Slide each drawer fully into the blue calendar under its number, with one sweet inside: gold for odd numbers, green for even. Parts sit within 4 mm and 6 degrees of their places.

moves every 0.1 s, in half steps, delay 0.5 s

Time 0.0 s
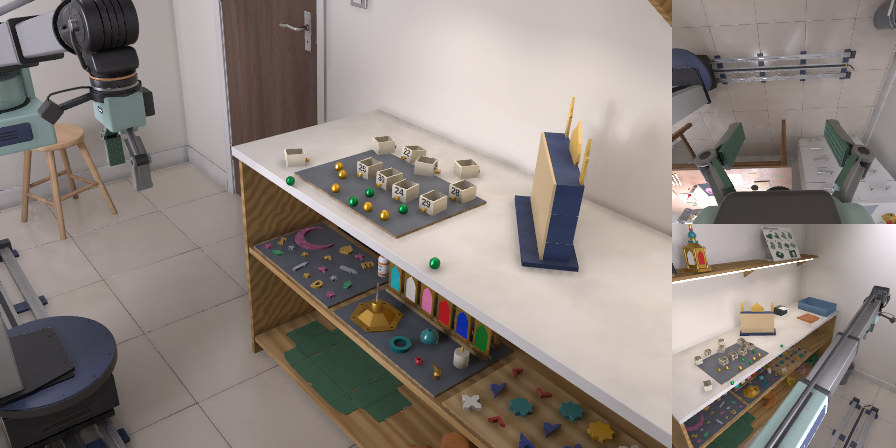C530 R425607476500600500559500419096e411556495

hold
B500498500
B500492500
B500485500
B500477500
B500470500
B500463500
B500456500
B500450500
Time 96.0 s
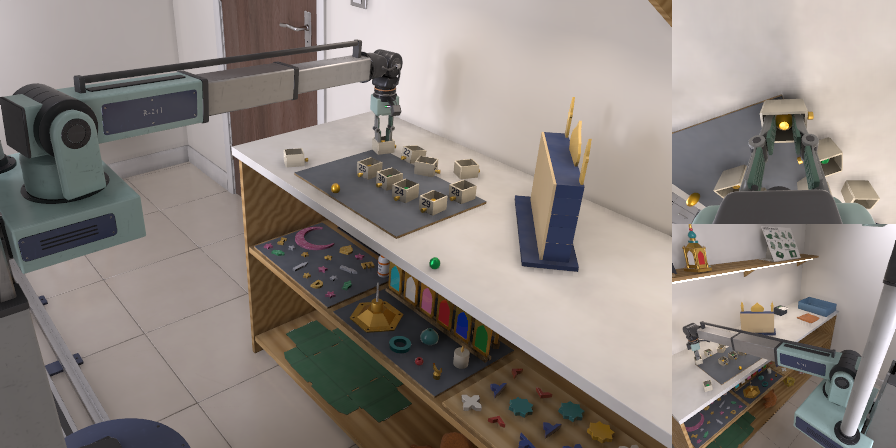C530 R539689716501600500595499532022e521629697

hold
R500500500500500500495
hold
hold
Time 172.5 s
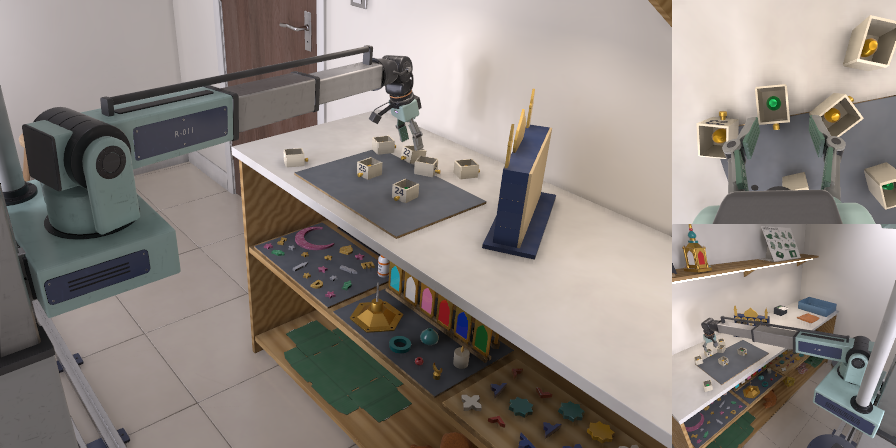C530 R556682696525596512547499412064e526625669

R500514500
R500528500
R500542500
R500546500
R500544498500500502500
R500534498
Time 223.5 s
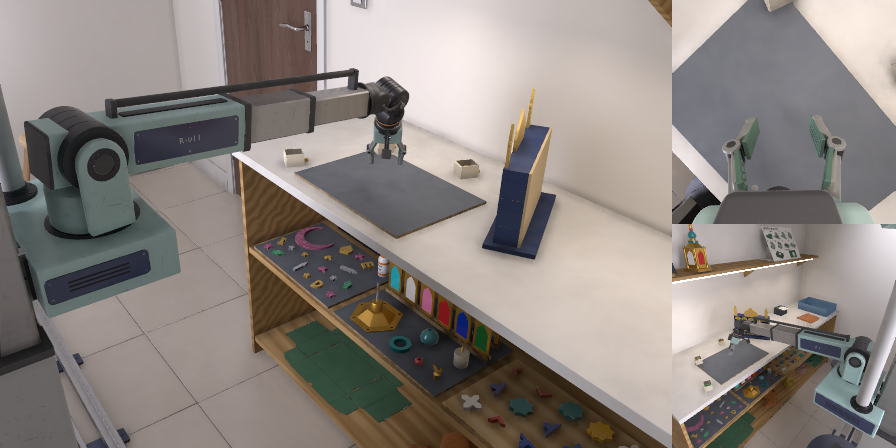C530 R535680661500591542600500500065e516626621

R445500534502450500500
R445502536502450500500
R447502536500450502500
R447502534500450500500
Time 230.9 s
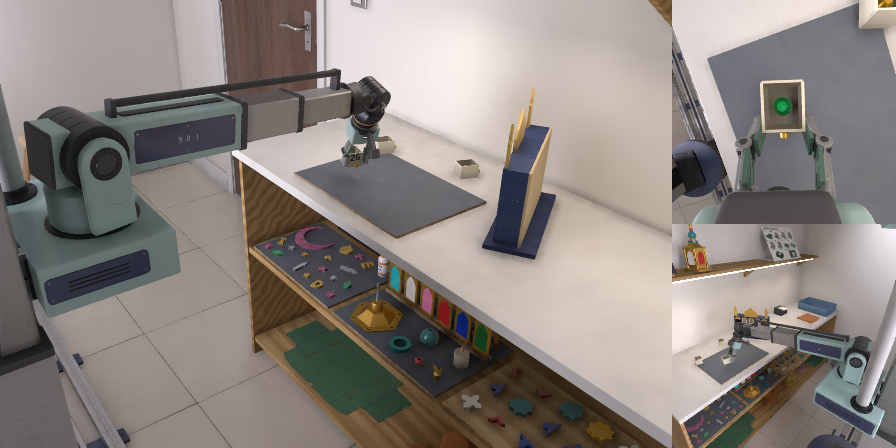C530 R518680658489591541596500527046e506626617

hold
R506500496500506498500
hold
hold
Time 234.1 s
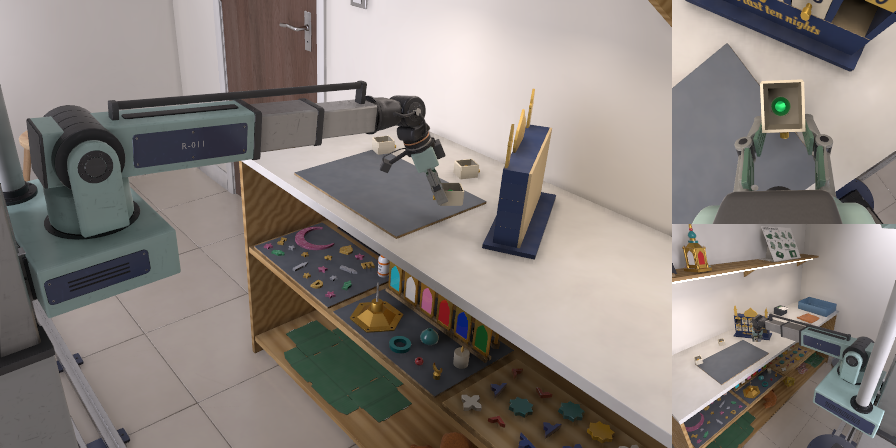C530 R566679607542591500499501400046e521625593

R545500469500520500500
R531500481
hold
hold
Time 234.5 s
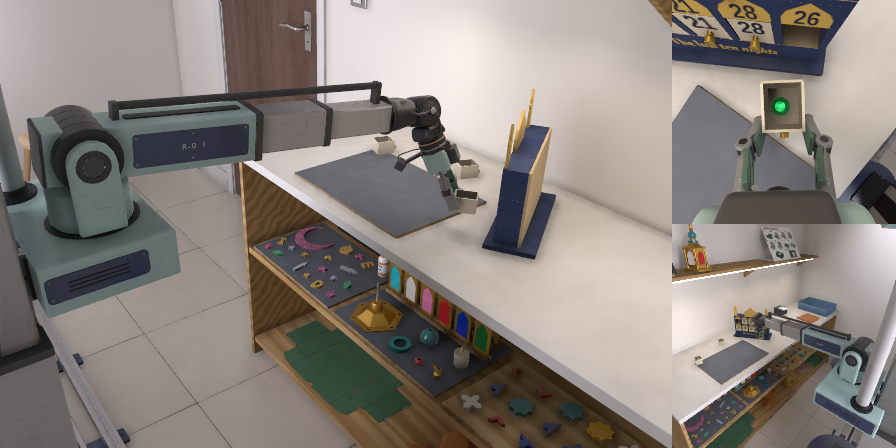C530 R574679598540591488470500405046e529625592

hold
hold
R508500498
R518500493
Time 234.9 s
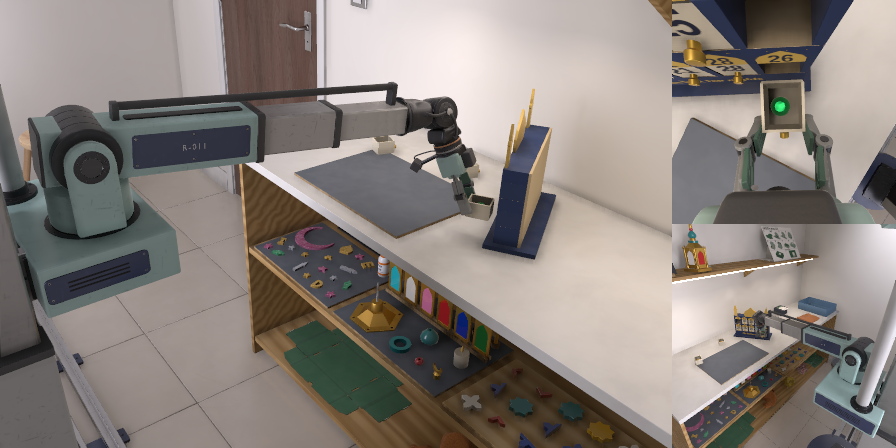C530 R581679593538591483459500409046e537625591

R528500489
R534500485
R539498483
R539498483
R532500485
R524500489
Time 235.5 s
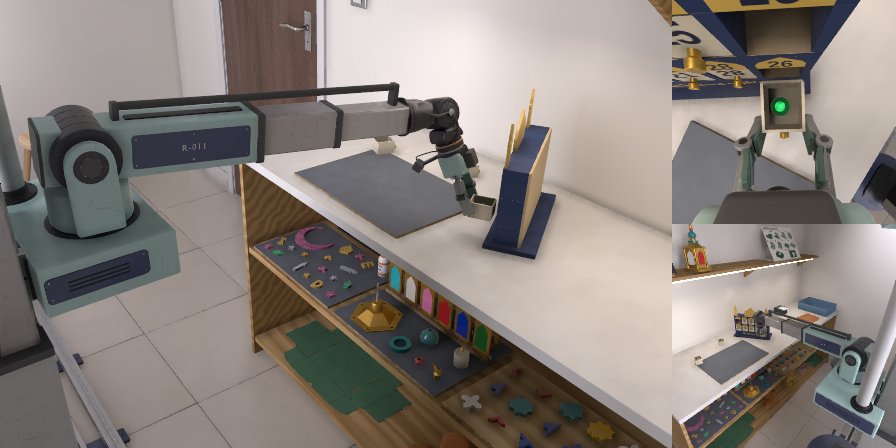C530 R583679592538591483459500409046e540625590

R514500494
R506500498500500500510
R502500500500500500507
hold
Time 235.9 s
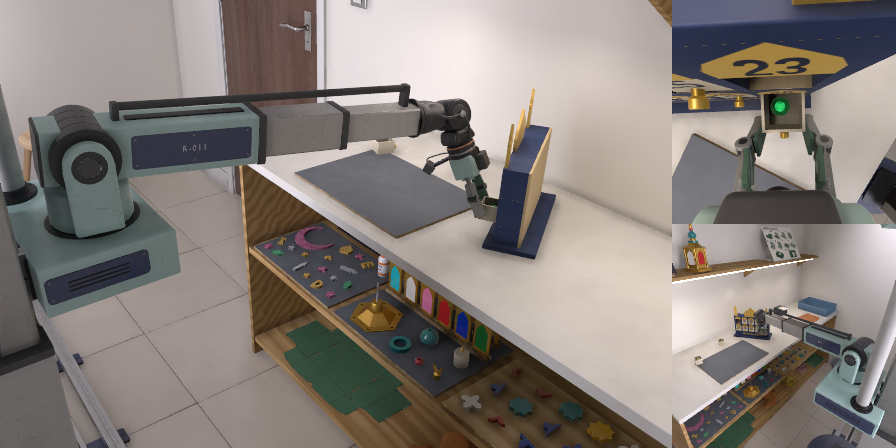C530 R588679590538591483459500409046e545625588

hold
hold
R492498504
R484498508
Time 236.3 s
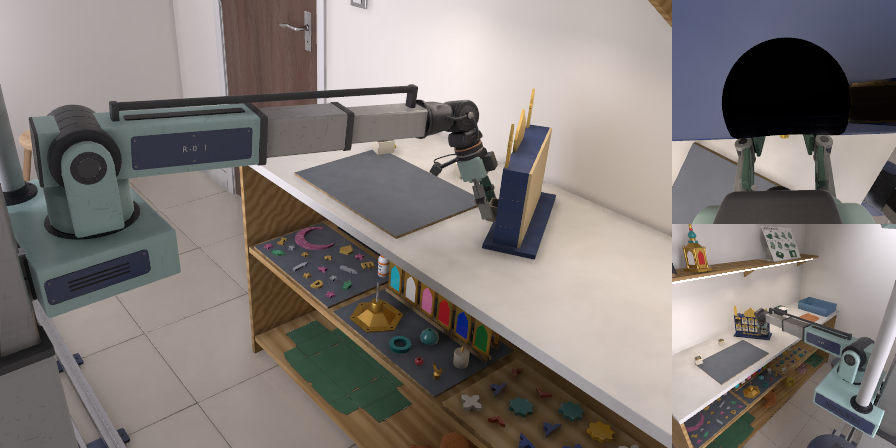C530 R592679589538591483459500409046e548625587

R474496511
R472496511
R478498509
R486498506
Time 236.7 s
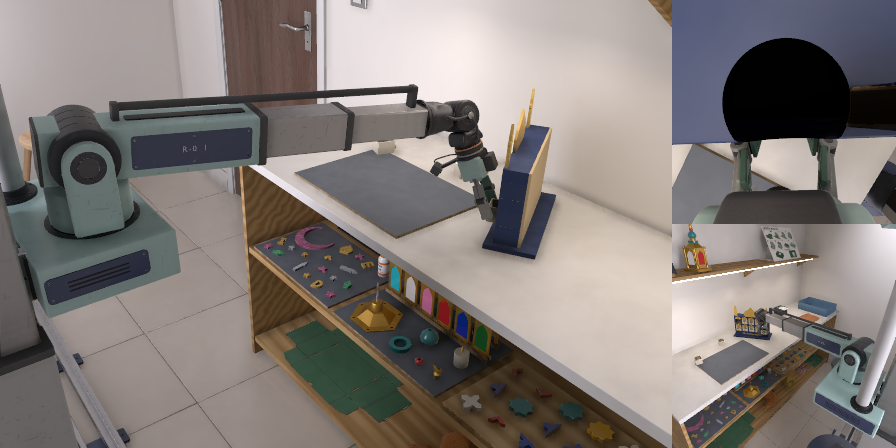C530 R592679589538591483459500409053e548625587

hold
hold
R500500500500500498467
hold
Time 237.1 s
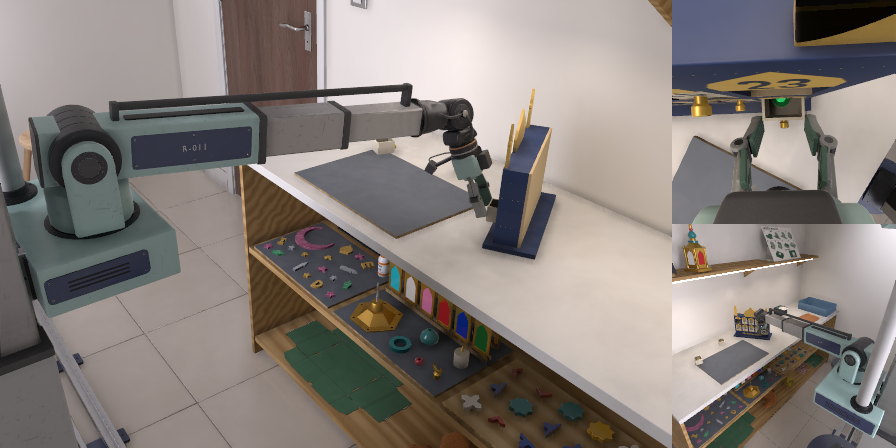C530 R587678590538591483459500409053e544625588

hold
hold
R502500500
R510500496
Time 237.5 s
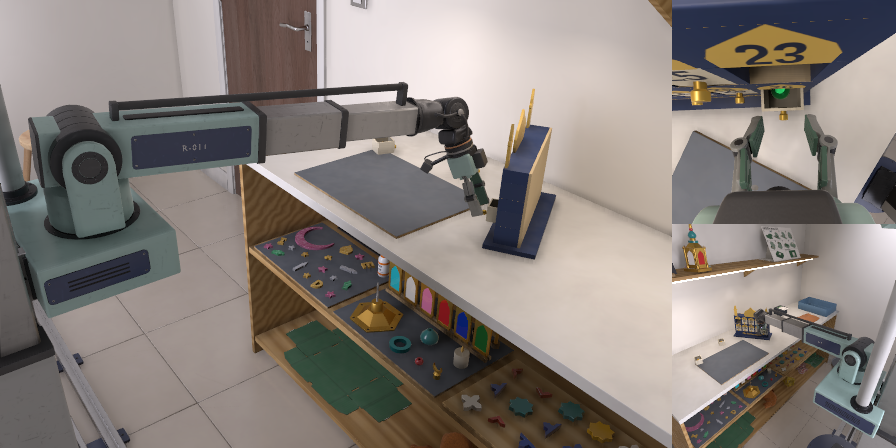C530 R586678591538591483459500409053e543624589

R522500491
R530500487
R534500485
R528500487
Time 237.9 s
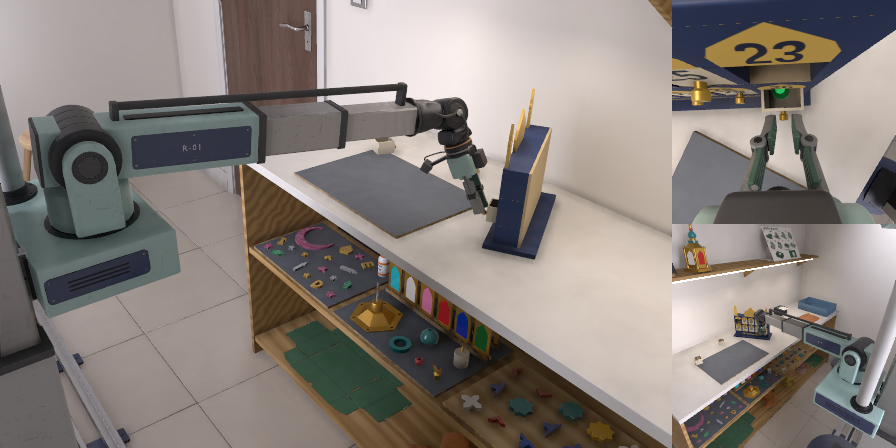C530 R586678591539591483459501409020e542625589

R520500491
hold
R504500498
hold
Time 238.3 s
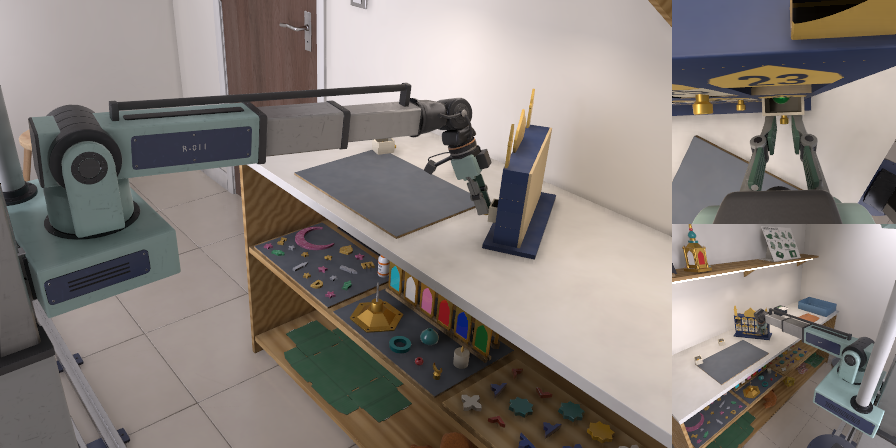C530 R589678590539591483459501409020e545625588

hold
R486500508
R473500521500502502500
R460502551504510508500
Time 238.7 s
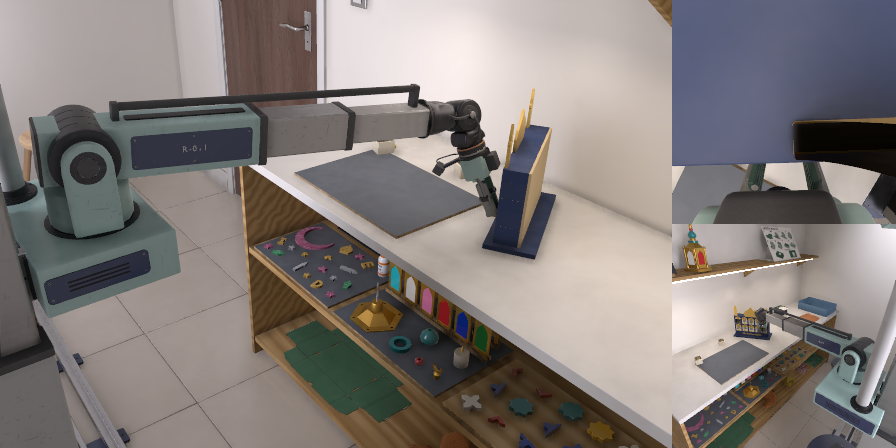C530 R593678588539591483459500409020e549625586

R462502581506518514500
R479504603509528518500
R496502618513532522540
R508502620515536524540
R512502622517536525540
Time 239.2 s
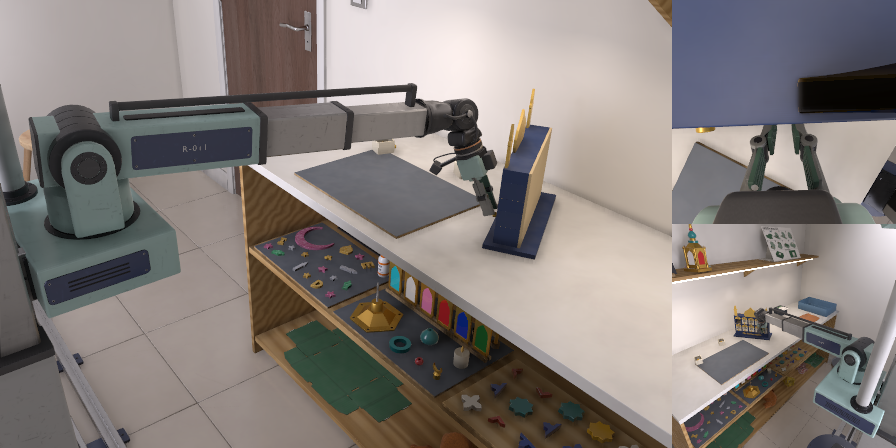C530 R590678590538591483458500409020e547625587

R514504620519538523540
R514504622519538521519
R514504622521536521500
R514502622523536519500
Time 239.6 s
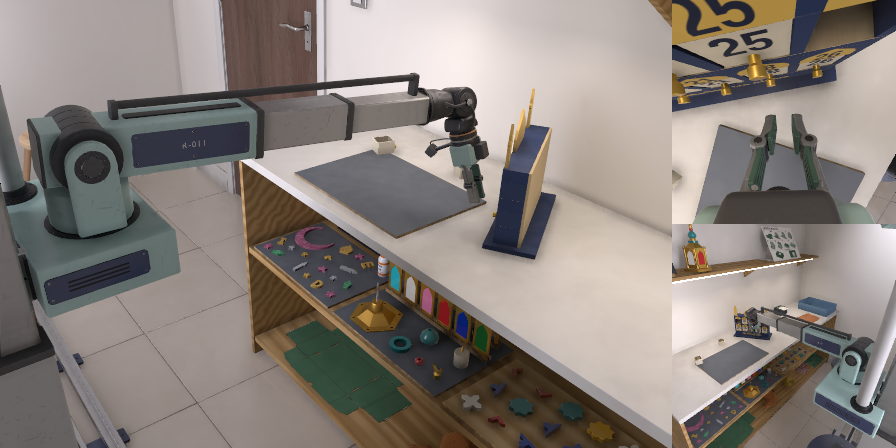C530 R587679607525595484444500417023e550623601

R514502620523536517500
R514502622523538517500
R514502624526538515500
R514502622526536513500
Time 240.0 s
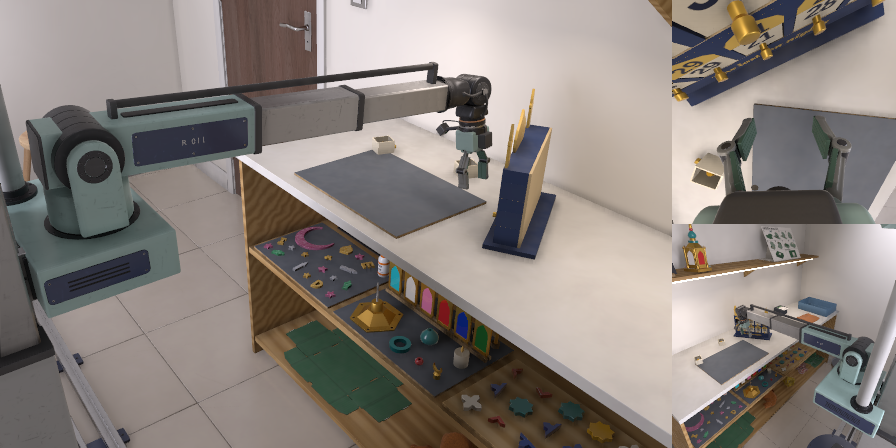C530 R590680631507599492425500433074e565622622

R514502618528536511500
R514502614526534511500
R511502592522528509500
R508500566516520504500
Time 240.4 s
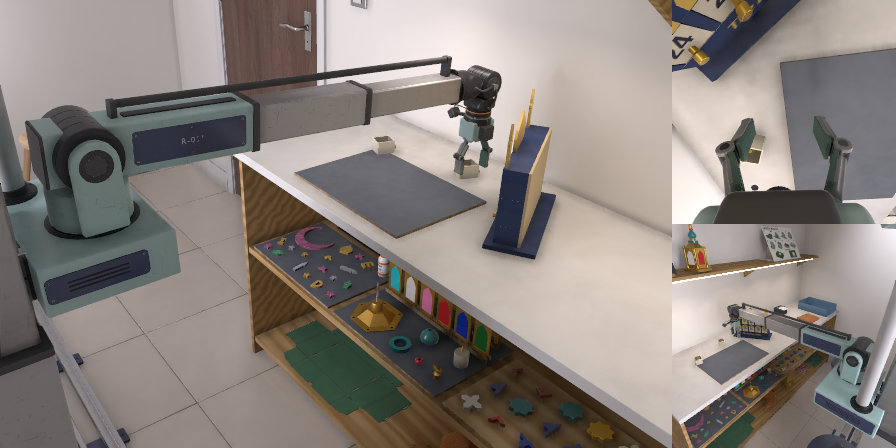C530 R592680650498600503414500449074e572622632

R505500536
hold
R502500504502502500500
hold
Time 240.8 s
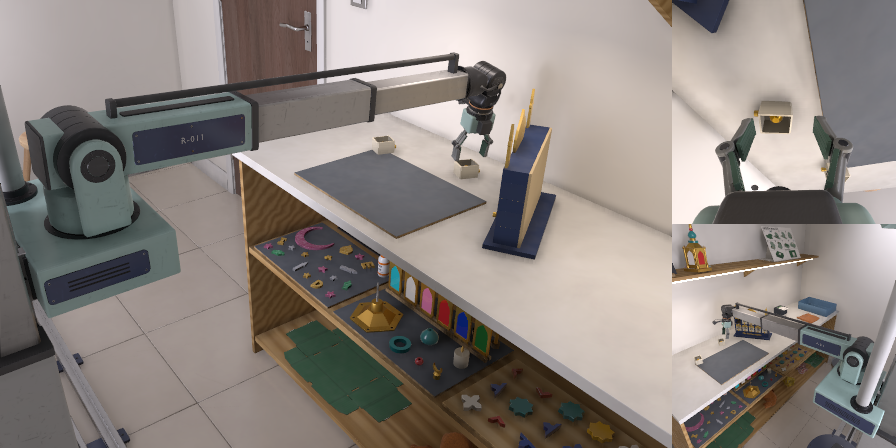C530 R595680672493598521404500470074e578623645

hold
R500514498
R500530498
R498544500
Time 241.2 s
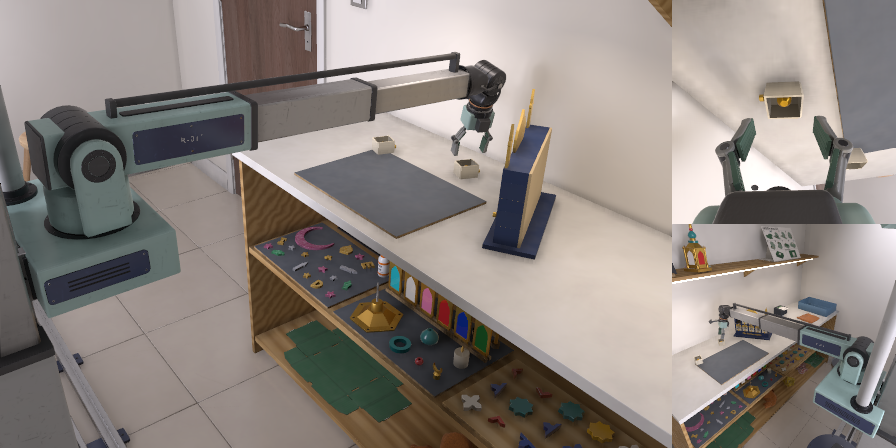C530 R595680677494597525403500475074e579624648

R500548500
R500542500
R500532500
R500522500
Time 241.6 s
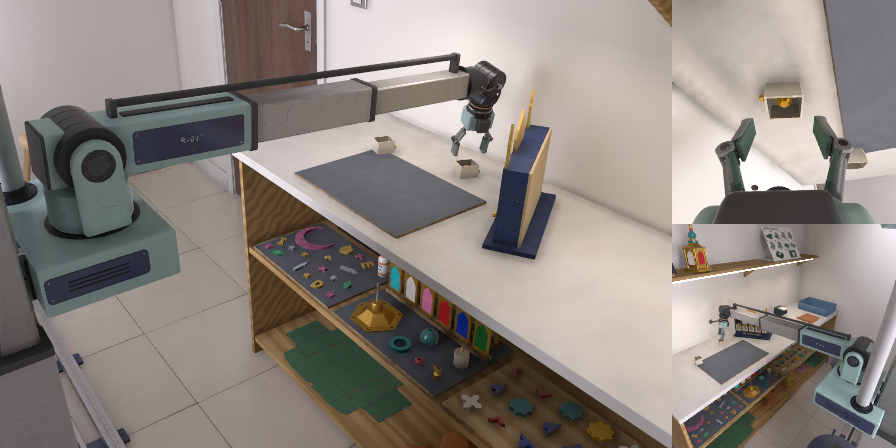C530 R595681676494597525403500475074e579624647

hold
hold
hold
R500500500500500500476
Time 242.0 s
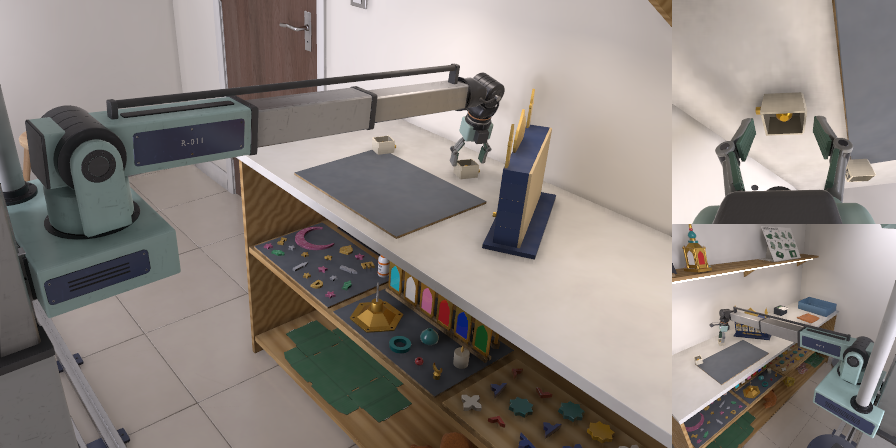C530 R595689676494597525403500475074e579632647

hold
hold
hold
hold
hold
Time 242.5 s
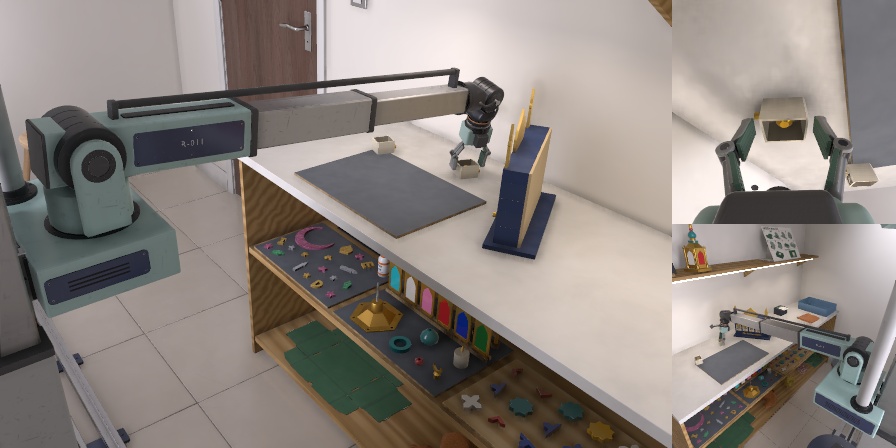C530 R595691676494597525403500475074e579633647

R500500500500500500493
R500500500500500500504
hold
hold
